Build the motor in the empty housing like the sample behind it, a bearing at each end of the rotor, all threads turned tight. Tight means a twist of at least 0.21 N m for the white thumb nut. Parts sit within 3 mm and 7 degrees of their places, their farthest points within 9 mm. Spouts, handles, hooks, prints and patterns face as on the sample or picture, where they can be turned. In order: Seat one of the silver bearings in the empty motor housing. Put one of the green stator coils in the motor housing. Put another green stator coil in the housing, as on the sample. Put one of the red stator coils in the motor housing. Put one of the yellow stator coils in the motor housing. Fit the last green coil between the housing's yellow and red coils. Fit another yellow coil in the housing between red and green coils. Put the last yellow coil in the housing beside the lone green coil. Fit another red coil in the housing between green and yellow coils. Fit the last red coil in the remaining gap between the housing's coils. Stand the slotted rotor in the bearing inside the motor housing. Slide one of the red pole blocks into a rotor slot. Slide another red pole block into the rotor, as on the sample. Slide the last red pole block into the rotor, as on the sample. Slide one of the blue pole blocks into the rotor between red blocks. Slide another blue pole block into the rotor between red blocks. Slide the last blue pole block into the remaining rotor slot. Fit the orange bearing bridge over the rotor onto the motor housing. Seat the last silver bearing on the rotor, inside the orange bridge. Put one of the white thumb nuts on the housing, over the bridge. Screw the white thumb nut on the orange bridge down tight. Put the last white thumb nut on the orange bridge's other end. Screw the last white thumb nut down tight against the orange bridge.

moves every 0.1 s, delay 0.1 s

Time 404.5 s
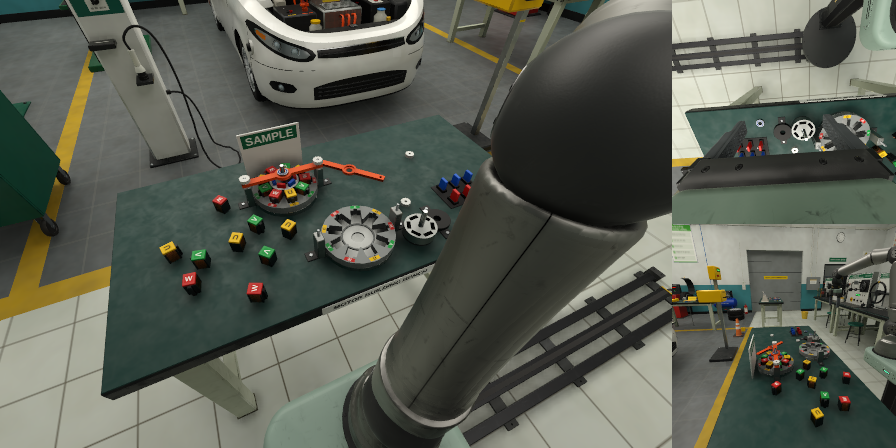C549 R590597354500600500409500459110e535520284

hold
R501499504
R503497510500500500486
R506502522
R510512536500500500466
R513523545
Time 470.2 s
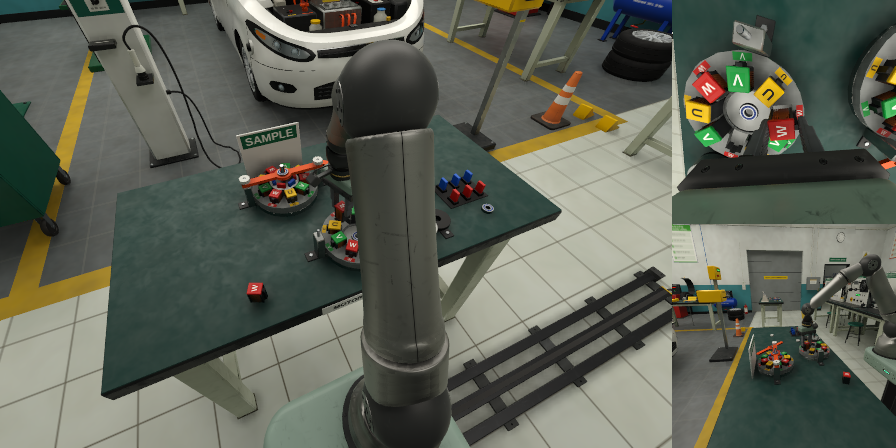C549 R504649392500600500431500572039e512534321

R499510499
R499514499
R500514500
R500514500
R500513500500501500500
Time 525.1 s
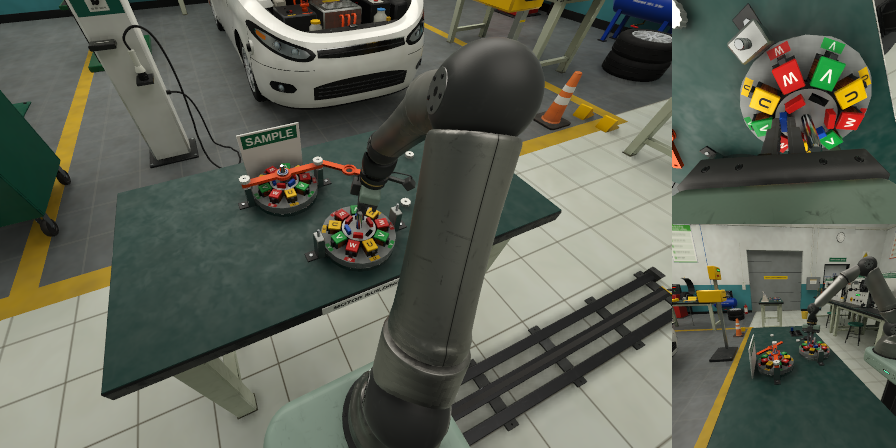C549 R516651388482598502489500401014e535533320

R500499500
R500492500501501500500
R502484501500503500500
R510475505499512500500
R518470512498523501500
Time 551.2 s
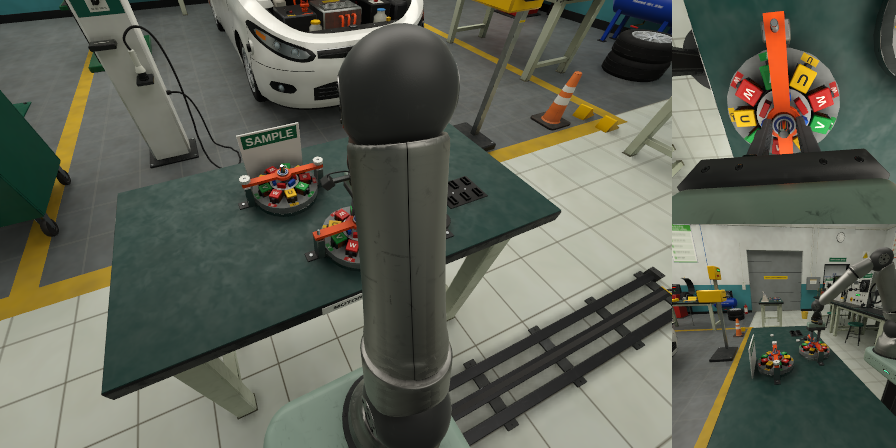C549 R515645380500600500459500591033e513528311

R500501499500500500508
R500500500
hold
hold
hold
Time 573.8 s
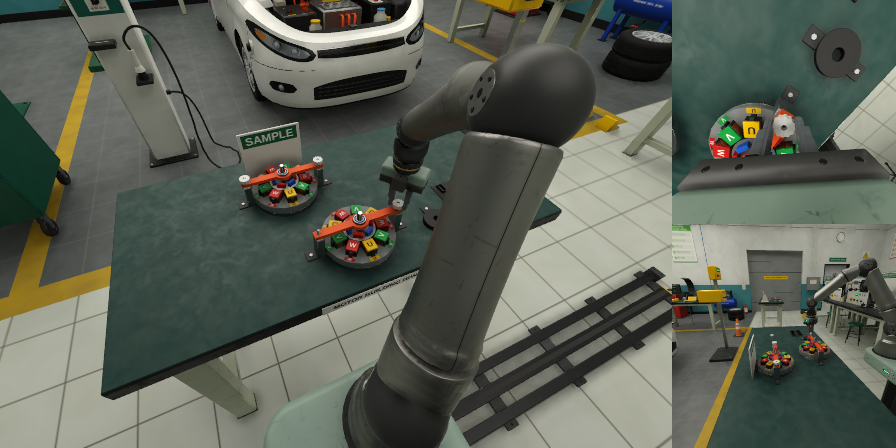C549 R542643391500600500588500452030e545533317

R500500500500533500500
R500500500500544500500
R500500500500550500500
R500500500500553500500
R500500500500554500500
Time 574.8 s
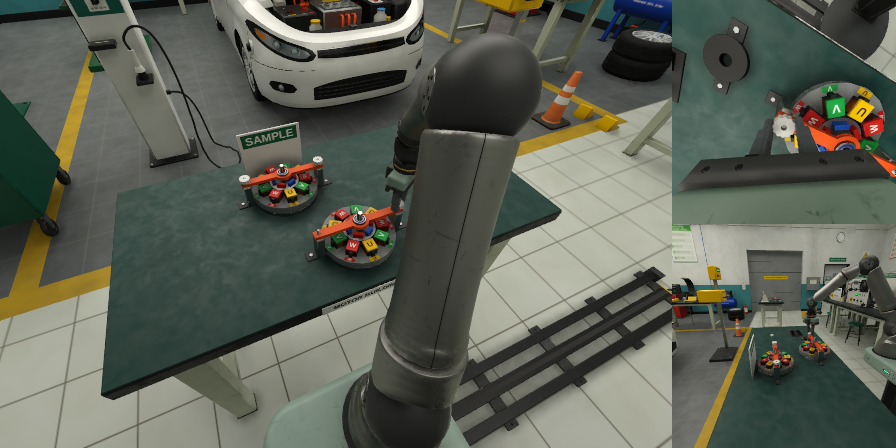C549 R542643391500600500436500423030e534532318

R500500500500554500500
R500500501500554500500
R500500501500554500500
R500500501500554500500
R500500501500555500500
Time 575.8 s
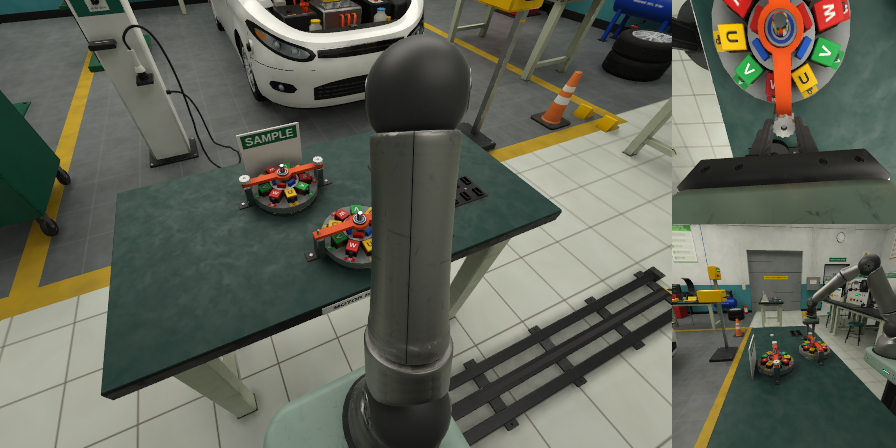C549 R542643391500600500465500594030e520533320

R500500500500554500500
R500500500500554500500
R500500500500553500500
R500499500500550500500
R500499500500543500500
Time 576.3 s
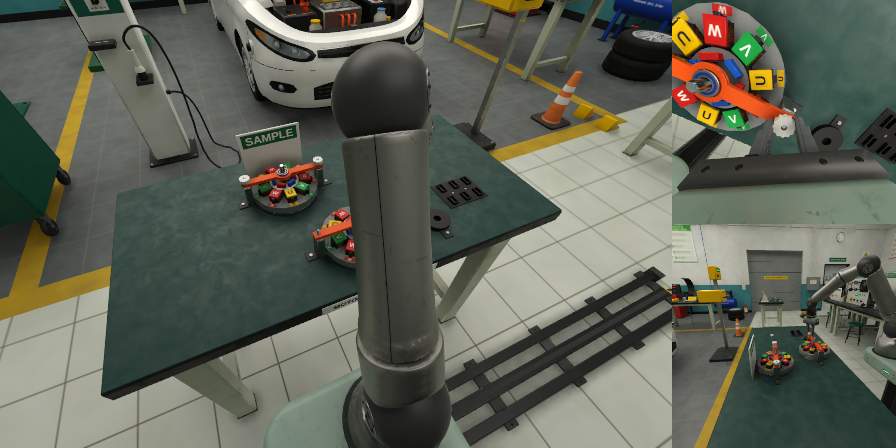C549 R542643391500600500561500579030e512535322

R500499500500529500500
R500499500500515500511
R500499500500506500500
hold
hold
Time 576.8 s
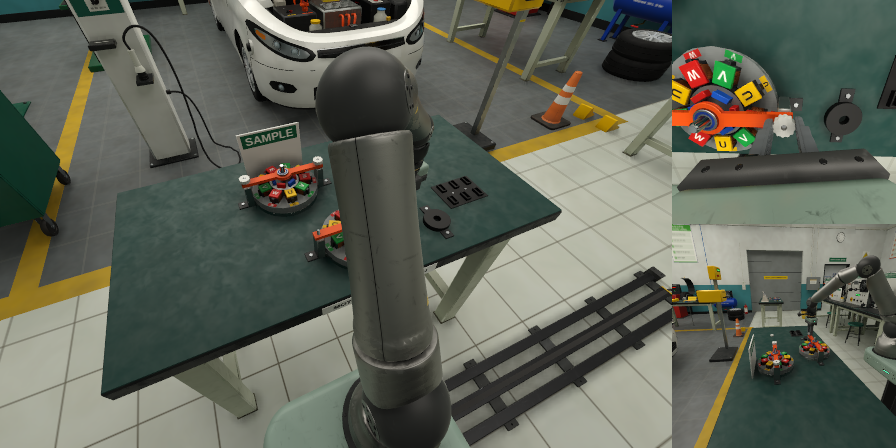C549 R542643391500600500586500550030e507536323

hold
hold
R500501500500499500500
R500501500500493500500
R500501500500484500500
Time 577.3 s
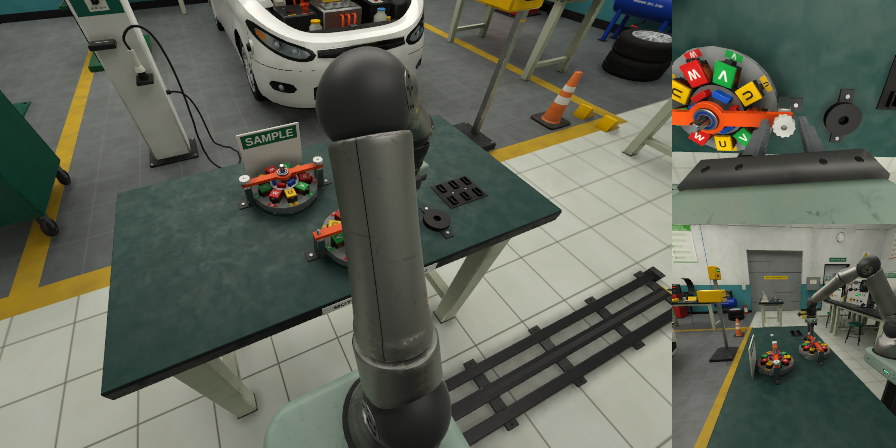C549 R542643391500600500585500552041e508536323

R500501500500468500500
R501500499500455500500
R500500500500450500500
R500500500500449500500
R500500500500448500500
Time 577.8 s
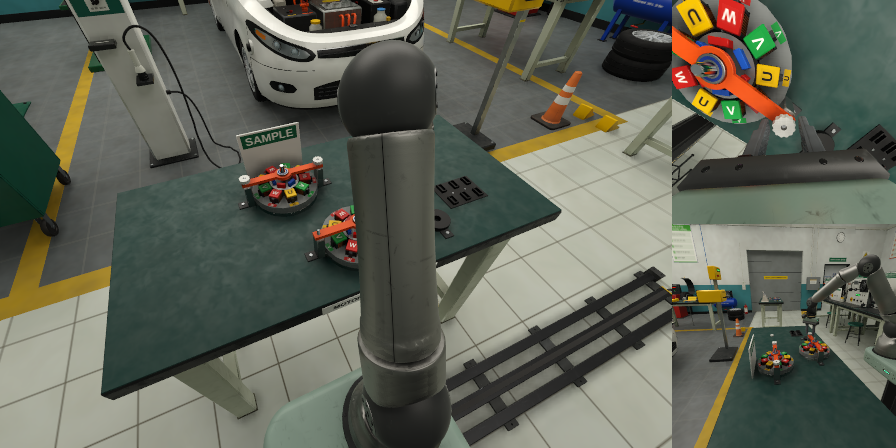C549 R542644391500600500528500596041e513535322

R500499500500448500500
R500500500500449500500
R500500500500449500500
R500500500500448500500
R500500500500448500500
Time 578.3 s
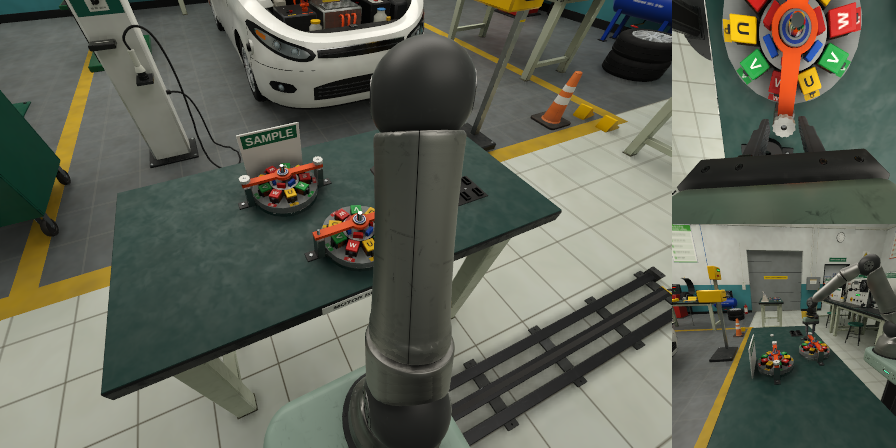C549 R542643391500600500435500576041e521533320

R500500500500449500500
R500500500499449500500
R500500500499449500500
R500500500500448500500
R500500500501448500500
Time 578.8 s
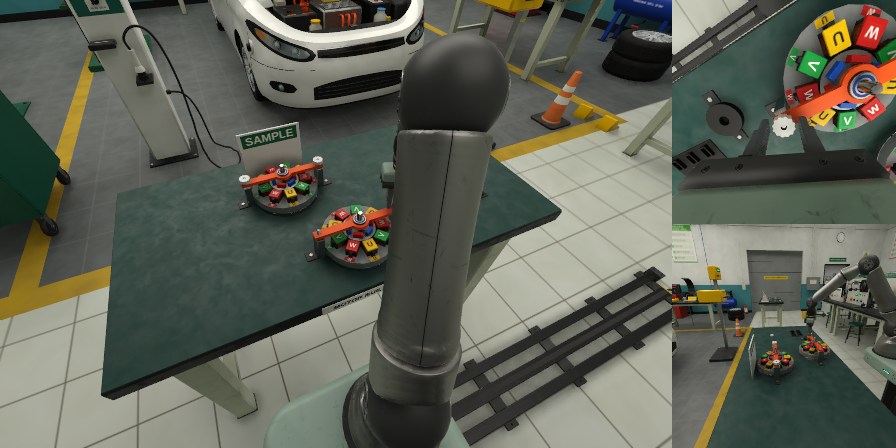C549 R542644391500600500401500488041e527532319

R500500500500449500500
R500500500500449500500
R500500500500449500500
R500500499500448500500
R500500500500448500500
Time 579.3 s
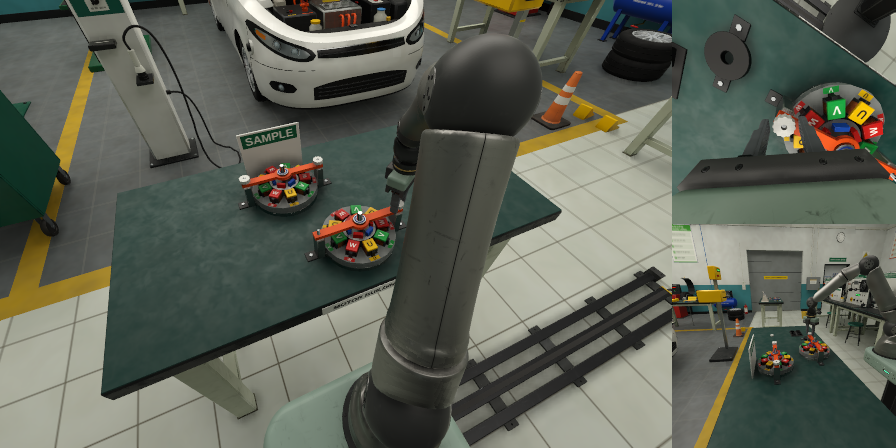C549 R542643391500600500455500411041e534532318

R500500500500449500500
R500500500500449500500
R500500500500448500500
R500500500500449500500
R500500500500453500500
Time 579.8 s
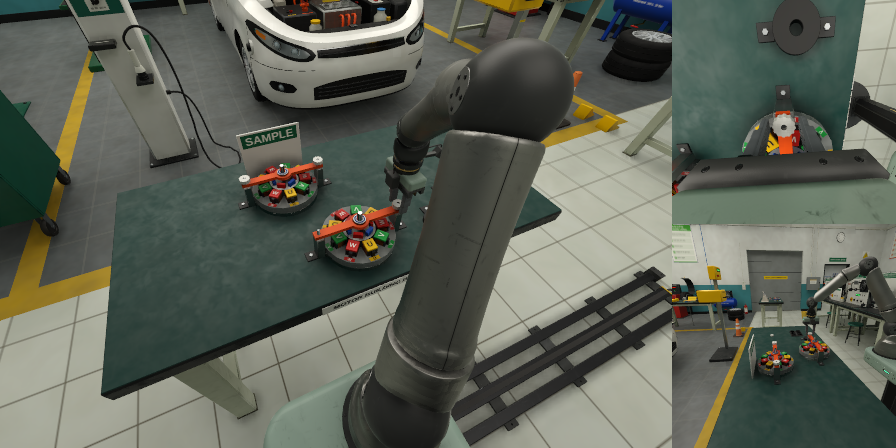C549 R542643391500600500550500414041e540533317

R500500500500460500500
R500500500500473500500
R500500500500486500500
R500500500500494500500
hold
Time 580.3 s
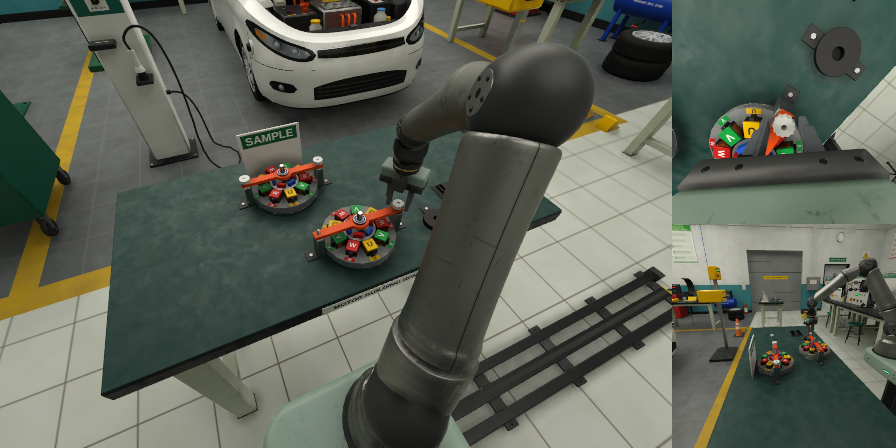C549 R542643391500600500588500452041e545533317

hold
R500500500500501500460
hold
hold
hold
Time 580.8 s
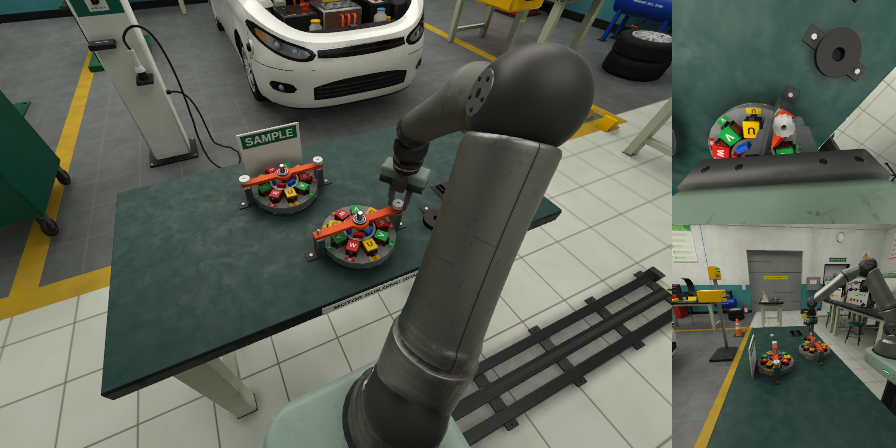C549 R542643391500600500588500452030e545533317

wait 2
R500500500500514500500
R500500500500530500500
R500500500500541500500
R500500500500547500500
R500500500500549500500
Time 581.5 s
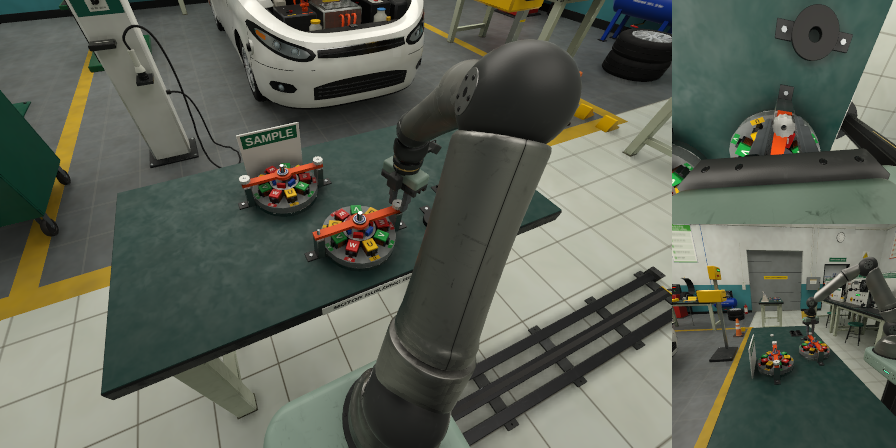C549 R542643391500600500555500417030e542533317

R500500500500550500500
R500500500500550500500
R500500500500550500500
R500500500500551500500
R500500500500551500500
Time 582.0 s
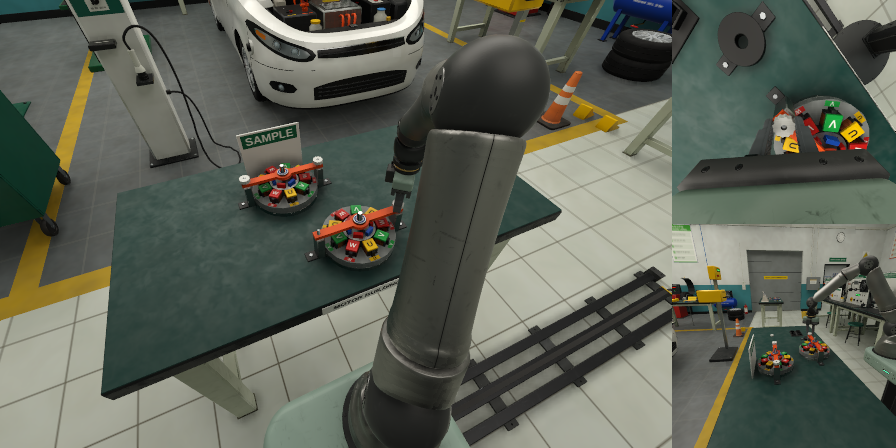C549 R542644391500600500464500407030e535532318

R500500500500550500500
R500500500500550500500
R500500500500550500500
R500500500500550500500
R500500500500550499500
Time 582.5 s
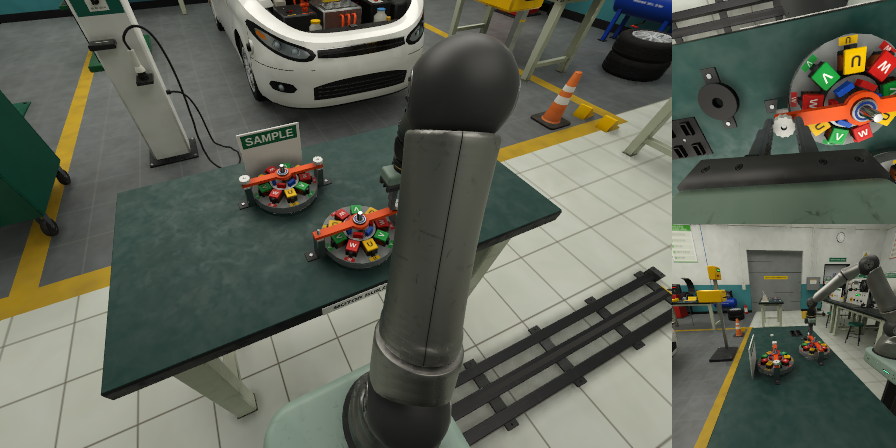C549 R542644391499600500403499477030e529532319

R500500500500551499500
R500500500500551500500
R500500500500550500500
R500500500500550500500
R500500500500550500500
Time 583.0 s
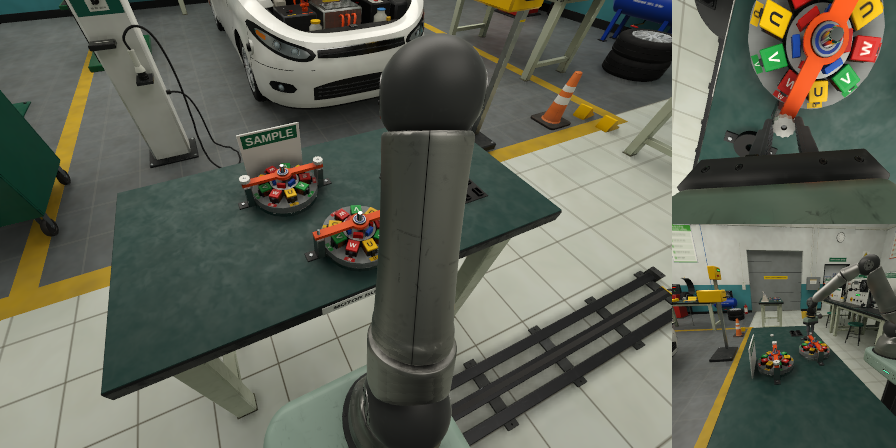C549 R542644391500600500426500567030e523533320

R500500500500550500500
R500499500500550500500
R500499500500550500500
R500499500500551500500e490503503
R500499500499551500500
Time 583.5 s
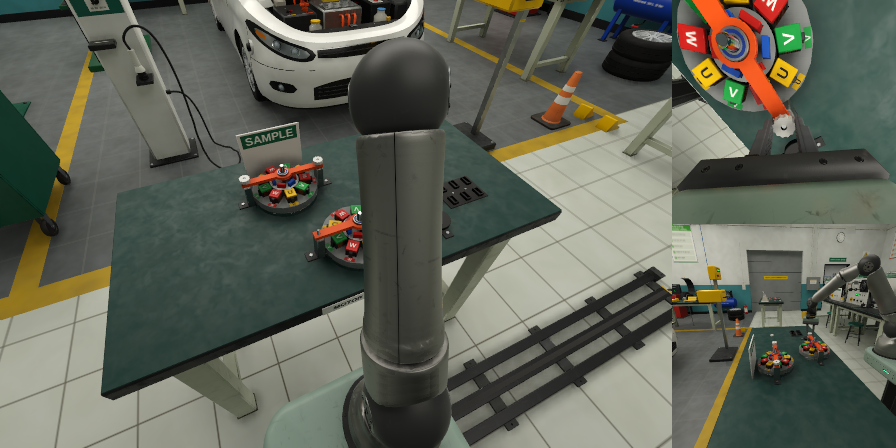C549 R542644391500600500512500599030e516534321

R500499500500549500500
R500499500500545500500
R500499500500540500500
R500499500500527500500
R500499500500514500511
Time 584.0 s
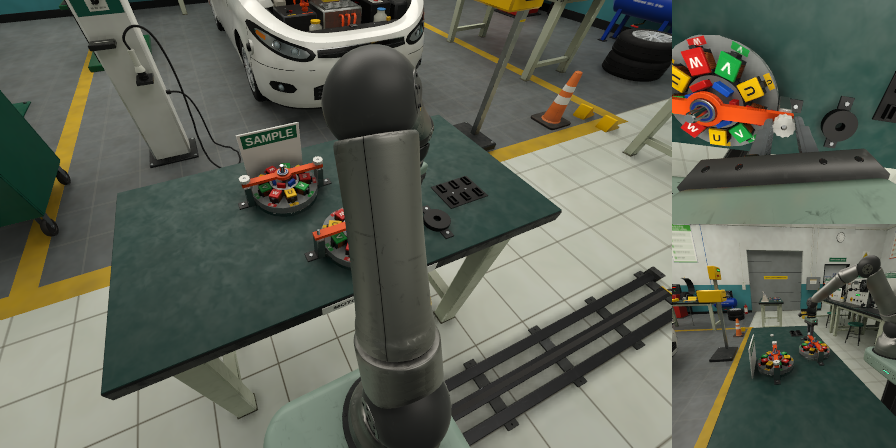C549 R542644391500600500582500557030e509536323

R500499500500506500500
hold
hold
R500501500500498500500
R500501500500492500500
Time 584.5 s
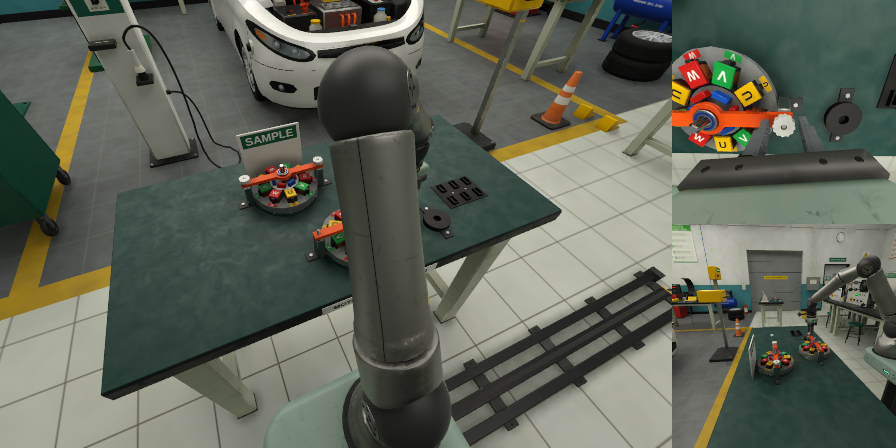C549 R542643391500600500586500550041e508536323

R500501500499484500500
R500500500500469500500
R500500500500455500500
R501500499500450500500
R500500500500449500500
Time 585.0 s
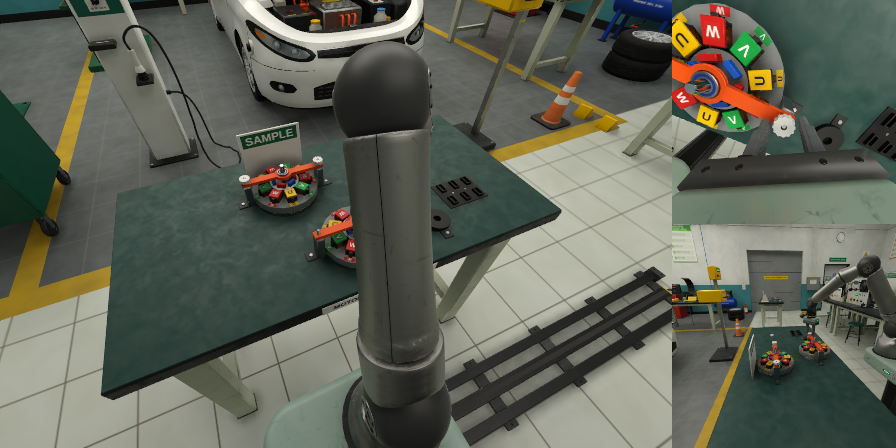C549 R542644391500600500547500588041e512535322

R500500500500449500500
R500500500500449500500
R500500500500449500500
R500500500500449500500
R500500500500448500500
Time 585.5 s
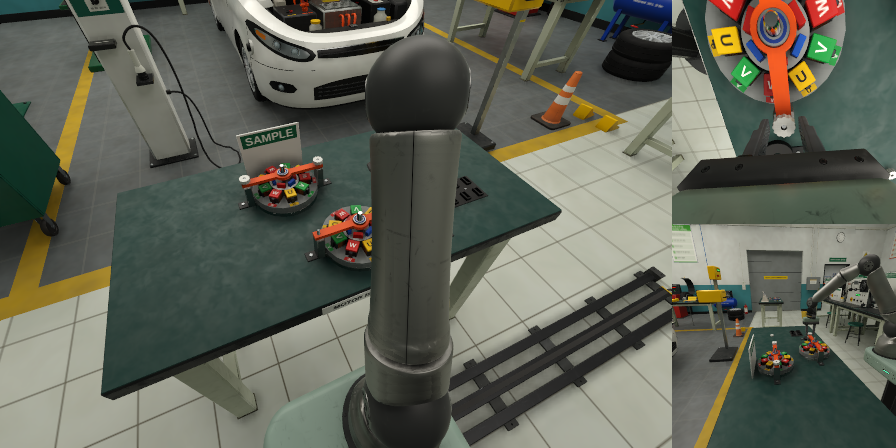C549 R542644391500600500452500588041e520533321

R500500500500448500500
R500500500499449500500
R500500500499449500500
R500500500500449500500
R500500500500449500500
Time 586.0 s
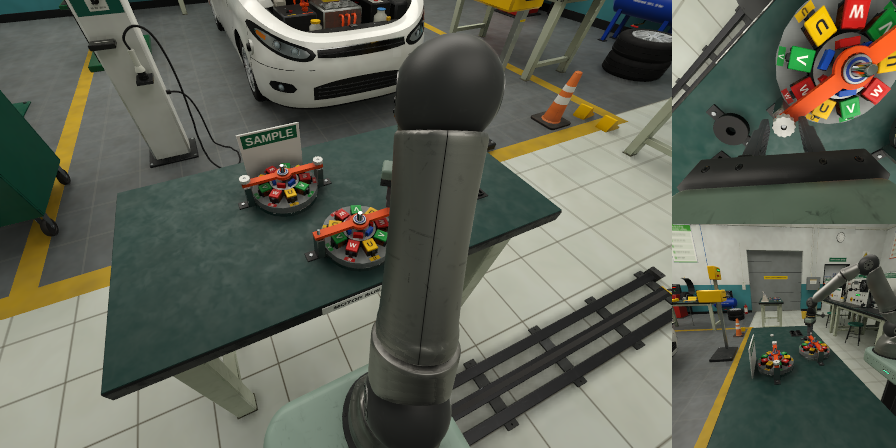C549 R542644391500600500400500509041e526532320

R500500500500449500500
R500500500500449500500
R500500499500449500500
R500500500500449500500
R500500500500449500500
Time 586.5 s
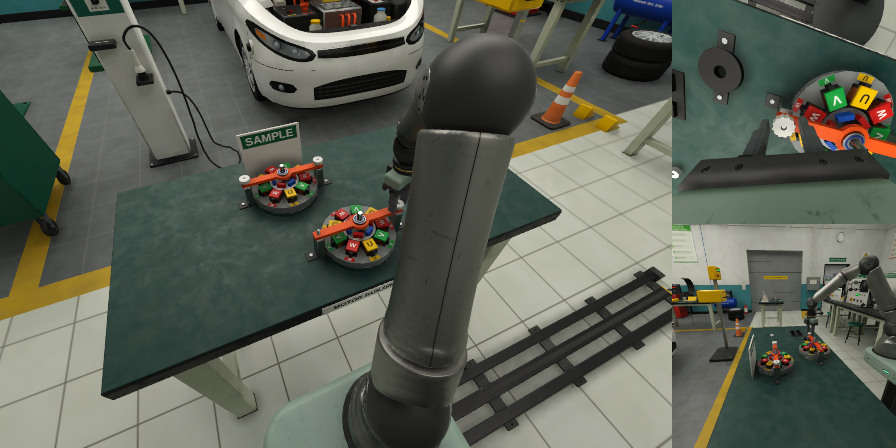C549 R542644391500600500437500422041e533532318

R500500500500449500500
R500500500500449500500
R500500500500448500500
R500500500500448500500
R500500500500450500500
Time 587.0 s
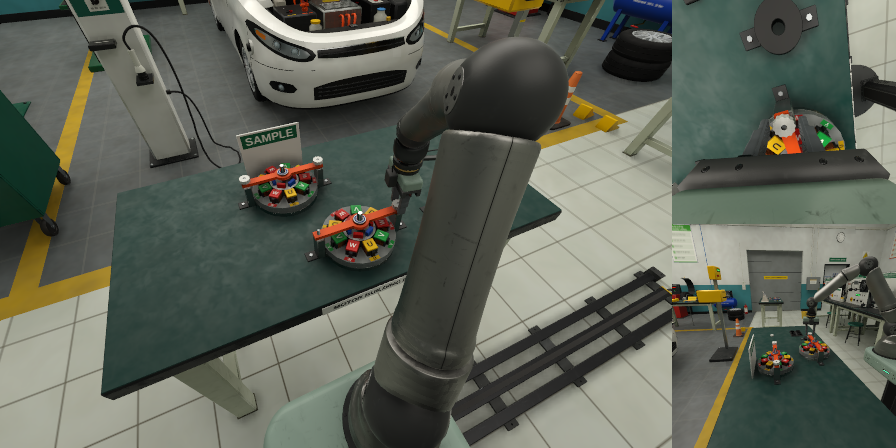C549 R542644391500600500530500405041e539533317

R500500500500454500500
R500500500500460500500
R500500500500472500500
R500500500500485500500
hold
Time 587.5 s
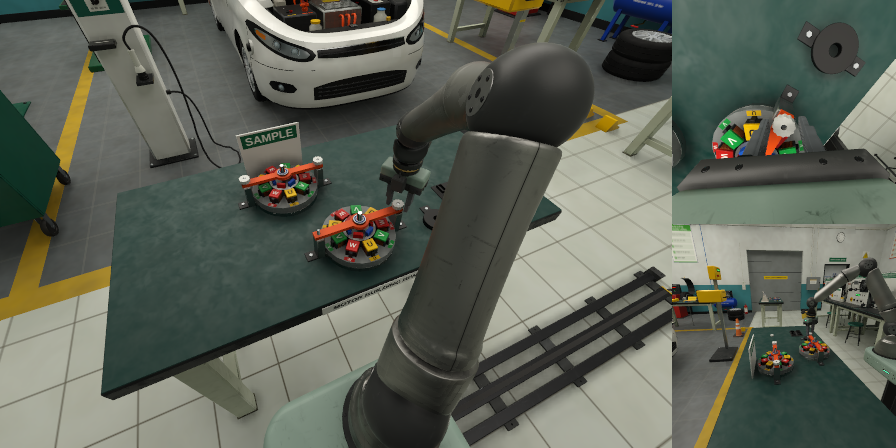C549 R542644391500600500585500448041e545533317

hold
hold
R500500500500500500460
hold
hold
hold
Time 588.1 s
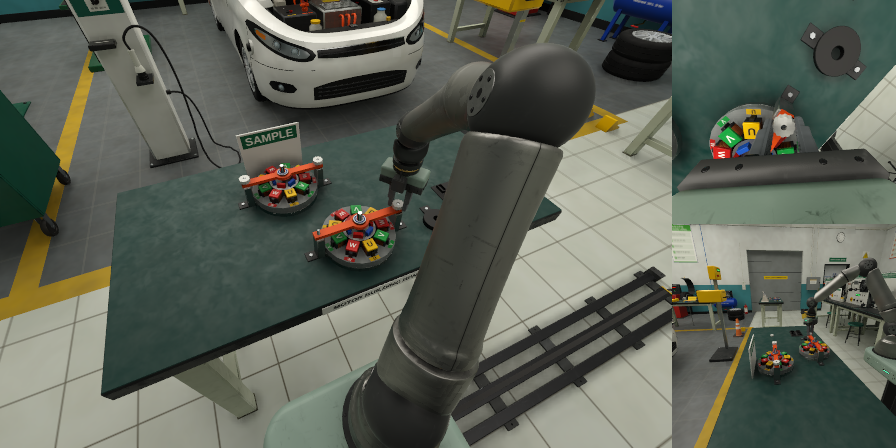C549 R542644391500600500587500450030e545533317

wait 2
R500500500500515500500
R500500500500530500500
R500500500500541500500
R500500500500548500500
R500500500500550500500
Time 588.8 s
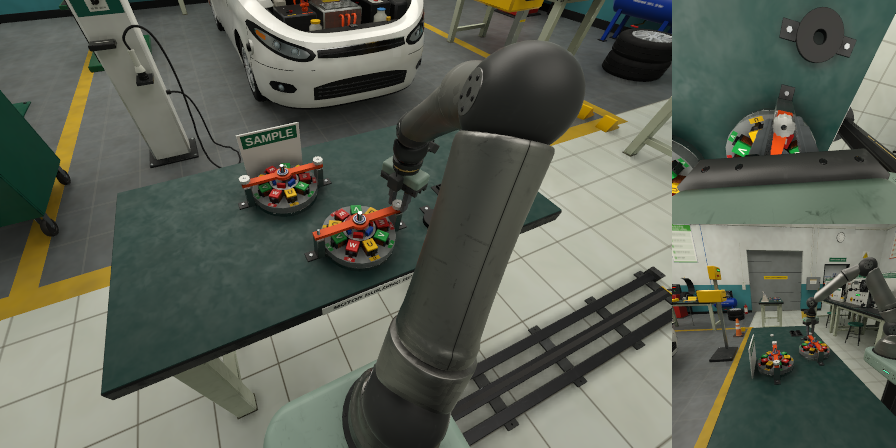C549 R542644391500600500561500420030e542533317

R500500500500551500500
R500500500500551500500
R500500500500551500500
R500500500500551500500
R500500500500550500500
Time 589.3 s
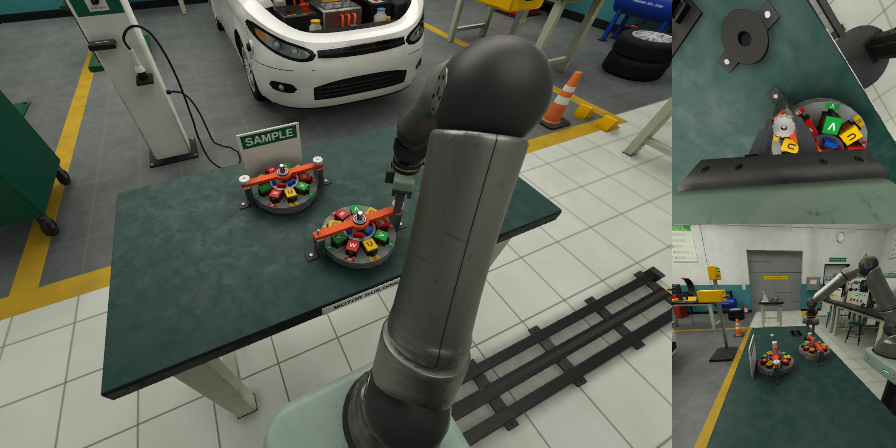C549 R542644391500600500468500405030e535532318

R500500500500551500500
R500500500500551500500
R500500500500551500500
R500500500500551500500
R500500500500551500500
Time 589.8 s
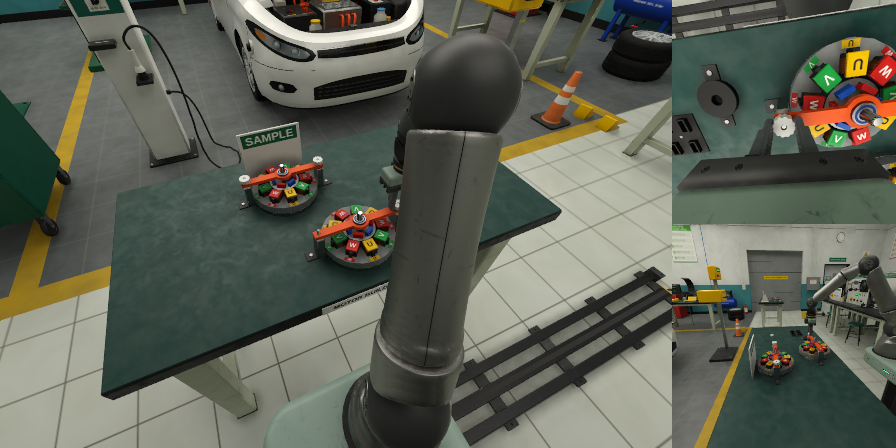C549 R542644391500600500404500473030e529532319

R500500500500550499500
R500500500500550499500
R500500500500551500500
R500500500500551500500
R500500500500551500500
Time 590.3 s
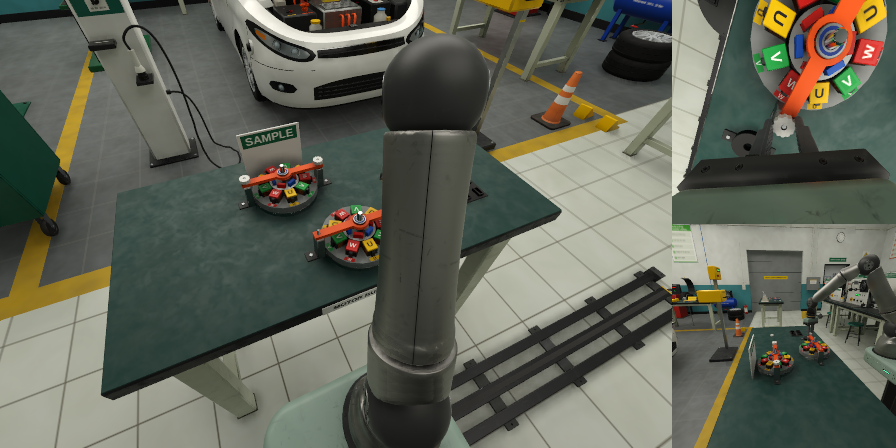C549 R542644391500600500423500564030e523533320

R500500500500551500500
R500499500499551500500
R500499500499551500500
R500499500500550500500
R500499500500545500500
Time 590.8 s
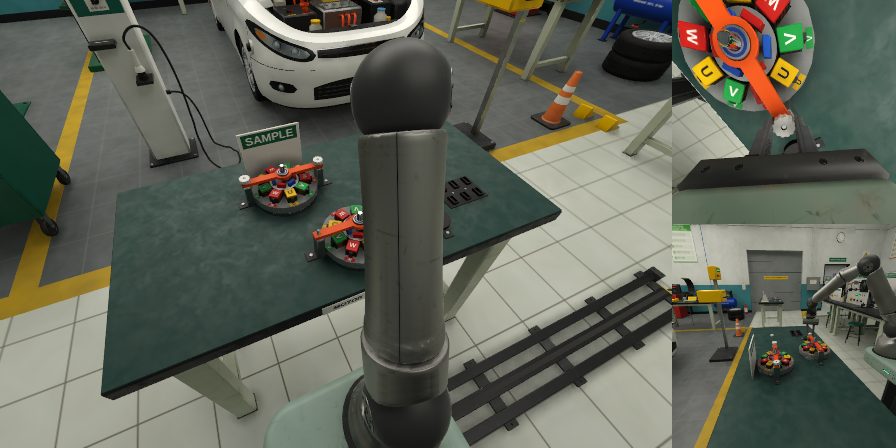C549 R542644391500600500510500599030e515534321

R500499500500538500500
R500499500499530500500
R500499500499523500500
R500499500500518500500
R500499500500515500500
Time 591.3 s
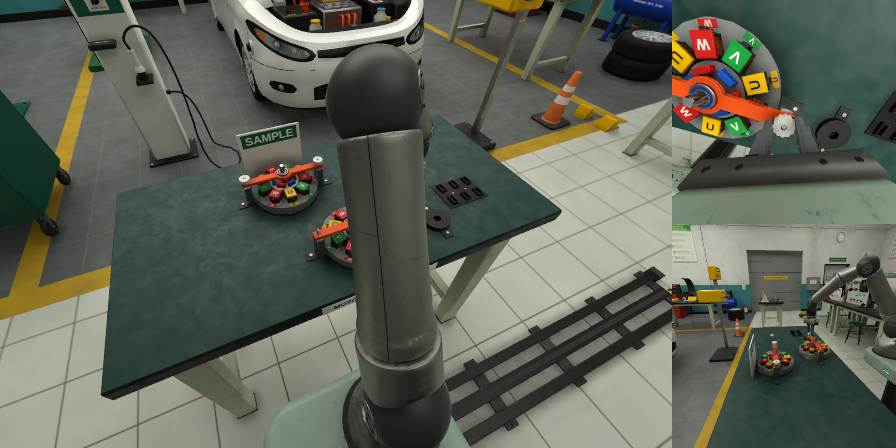C549 R542644391500600500569500572030e510536323

R500499500500512500500
R500499500500509500500
hold
R500499500500503500500
hold
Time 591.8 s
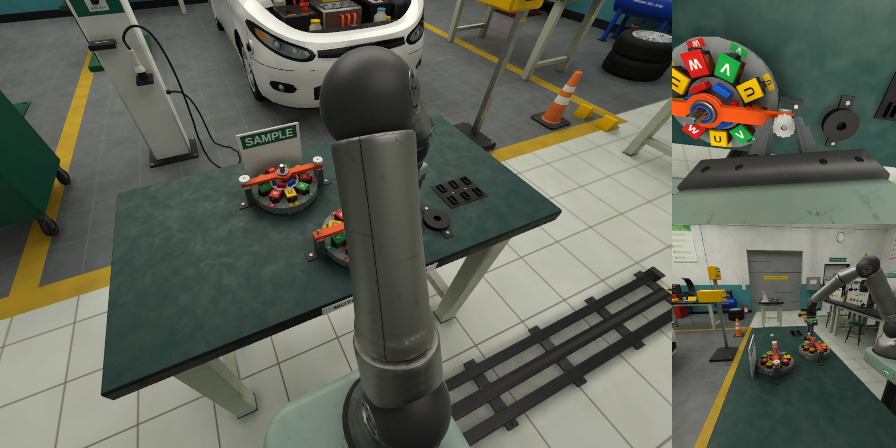C549 R542644391500600500580500560030e508536323

hold
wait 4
R500498500500501500511
hold
hold
hold
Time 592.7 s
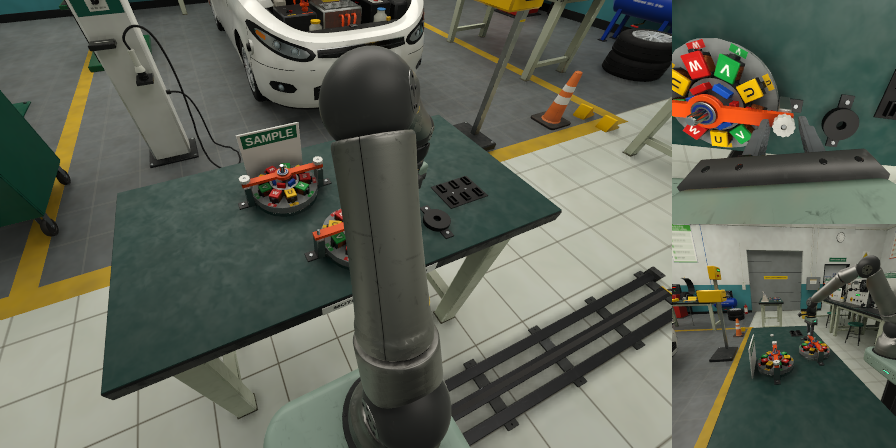C549 R542643391500600500581500558041e508536323

R500496500
R500488500
R502483505501497500500
R504482513503490499500
R508485526505480498500
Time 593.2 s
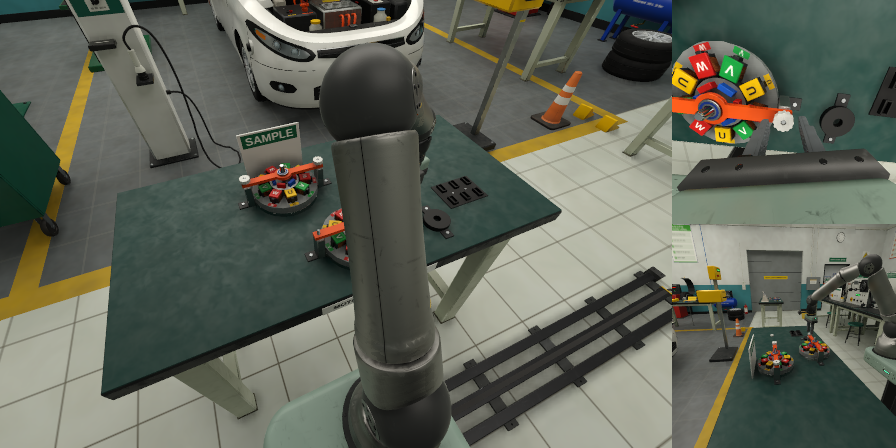C549 R542639392500600501580500560041e509535321

R511489539507471497500
R514494546508465496503
R515497548508463494500
R515500549508463493500
R514502549508463492500
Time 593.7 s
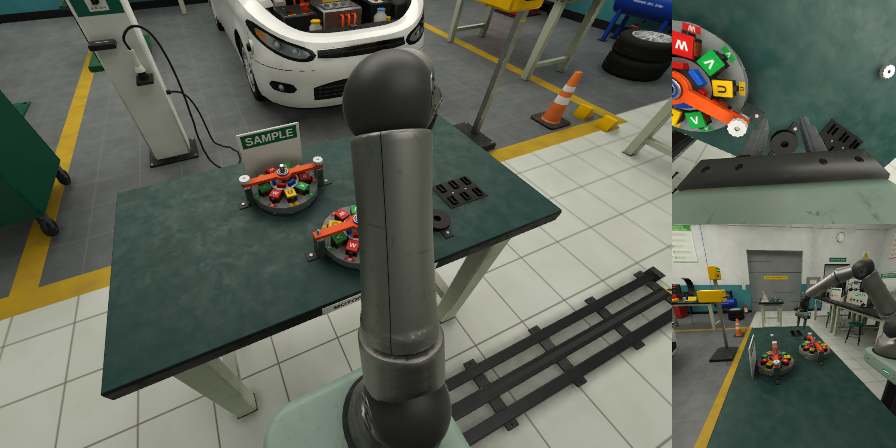C549 R548633413503599514537486592044e515539328

R515503549509464491500
R515505549509464490500
R515507549508464488503
R514508549508465486500
R514510549508465485500
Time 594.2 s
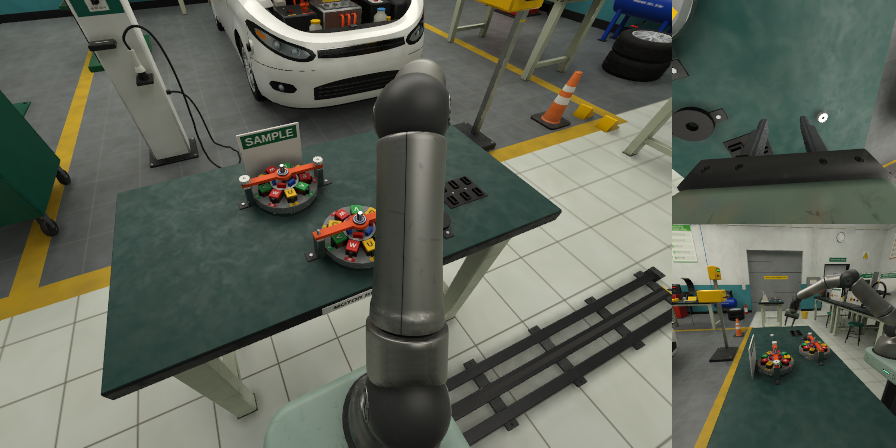C549 R556636440505595531466473590047e526550341

R514513548507466484500
R515516549507466483503
R514520549507467482500
R514527546507469482500
R512534541506473483500
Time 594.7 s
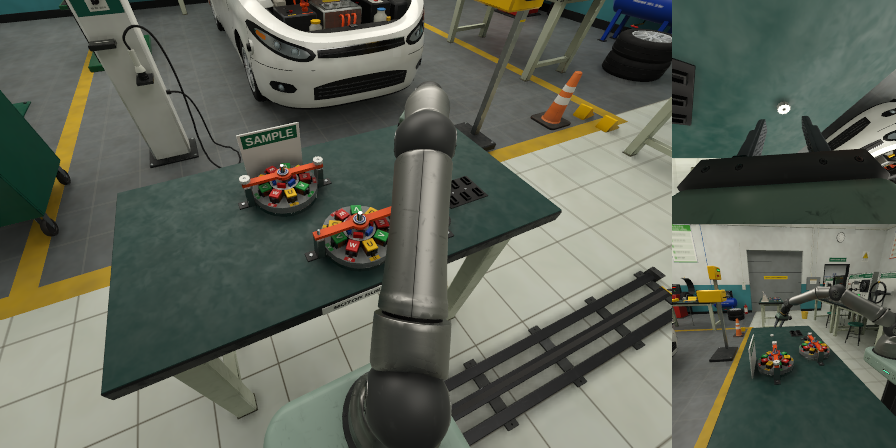C549 R564643467508588547412484545050e537571354

R509534530505480487500
R504528516503490493500
R501517506
R499507502500499499500
hold
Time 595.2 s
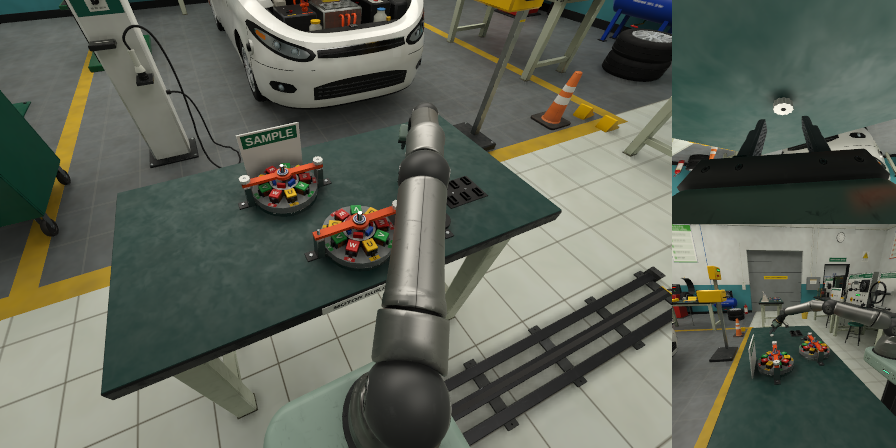C549 R568658480509583555401500516050e542593361

hold
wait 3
R500501500
hold
hold
hold
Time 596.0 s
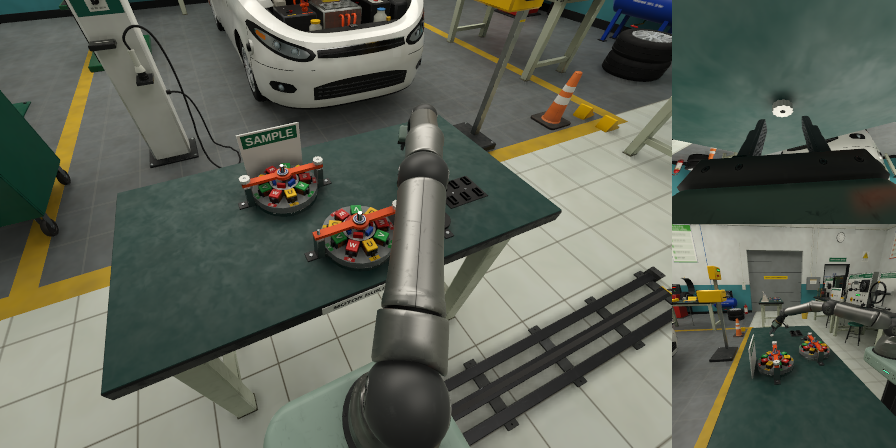C549 R568659480509583555401500515050e542593361

R500506500500499500500
R501511500500497500500
R501514499
R500512499
R499508500
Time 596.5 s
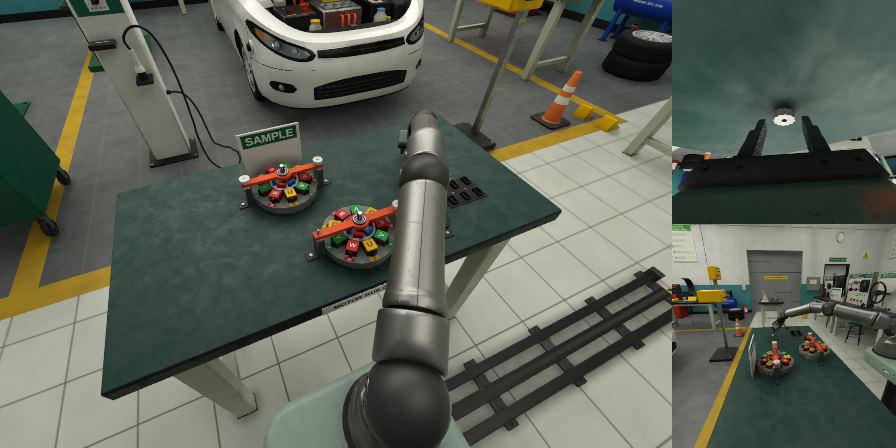C549 R568663480507583555401500513050e543595362

R500504501500500500460
R501501500500500500460
R500500500500500500460
R500500500500500500490
R500498500500500500490
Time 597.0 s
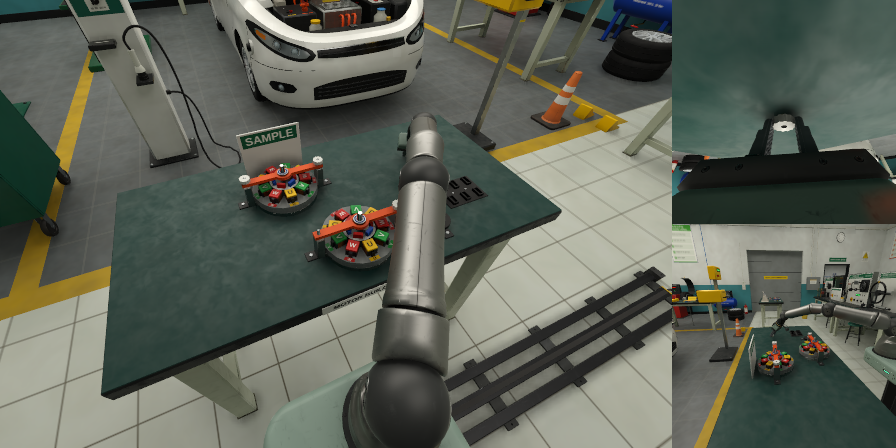C549 R568665480507583555401500513030e543596362

R500492499500500500490
R498483496500498500500
R491471488497494498500
R484461478494489497500
R474460466492483496500
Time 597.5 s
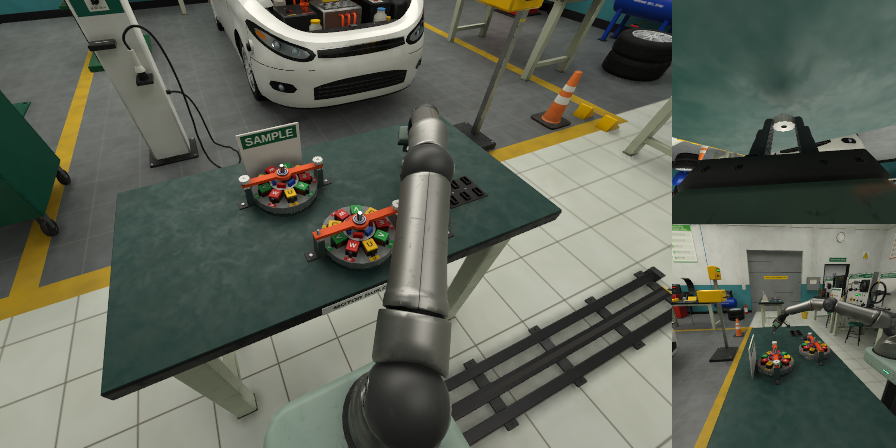C549 R566655476506584553400503506030e543588360

R469465457490478495500
R465471452489474495500
R463477448489472496500
R462481447489471497500
R461484446490470498500
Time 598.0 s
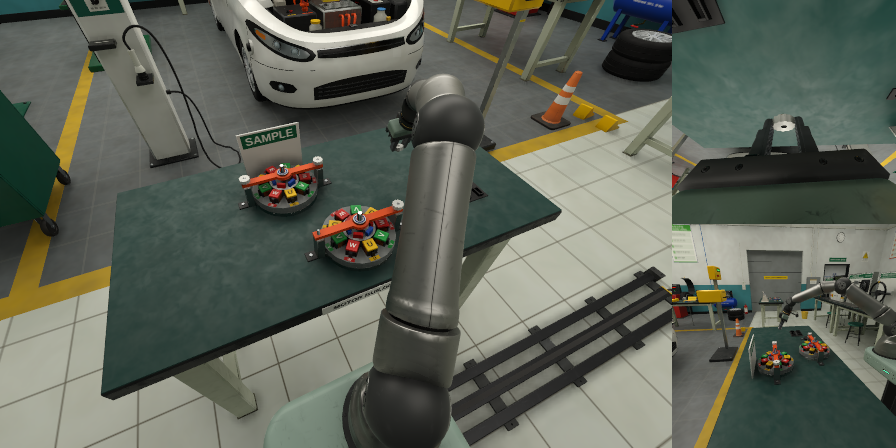C549 R548638451493592537408509461030e540558346

R460487445491469500500
R460488445492468502500
R460491445493468503500
R460493444494468504500
R460494444495468505500
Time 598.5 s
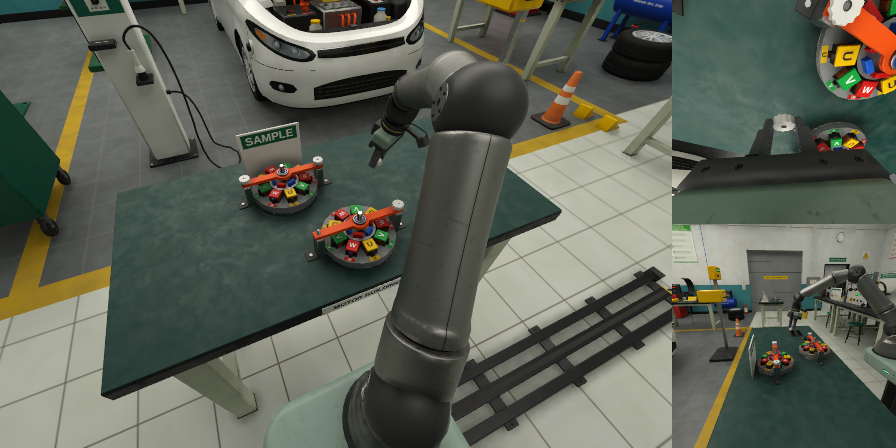C549 R526632421476596515446500416030e541542330

R460496444496468507500
R460498444498468509500
R459499444499469510500
R459502444499469511500
R461505446500470512500
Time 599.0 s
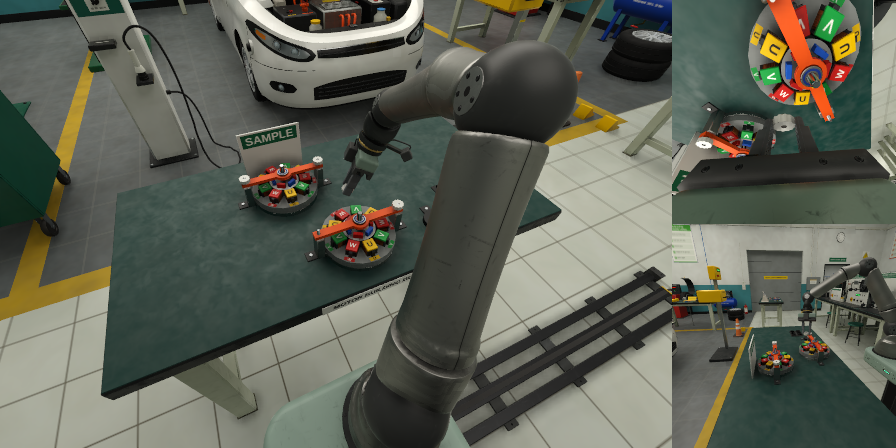C549 R504630390461592492504493400030e542533318

R464509450501473513500e510499494
R468513456501477513500
R479515472501485509500
R489514486500493505500
R496508495500497502500
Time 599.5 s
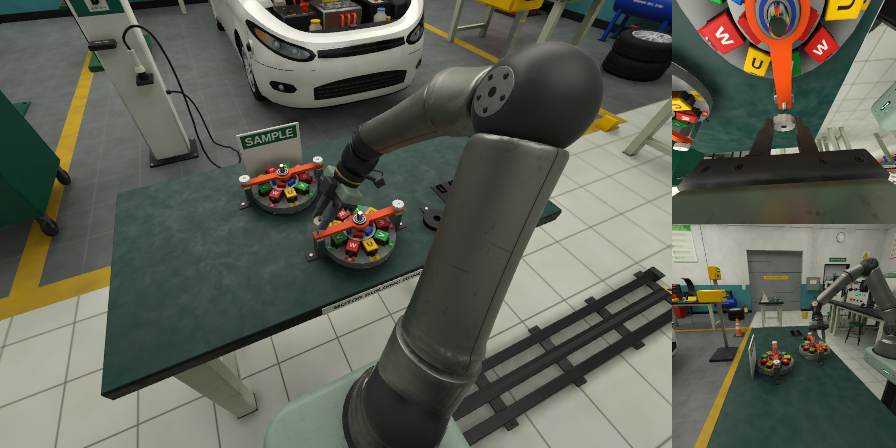C549 R489636368451583476544500410030e545533315

hold
R500500500
hold
R500501500
R500504500
R500508500
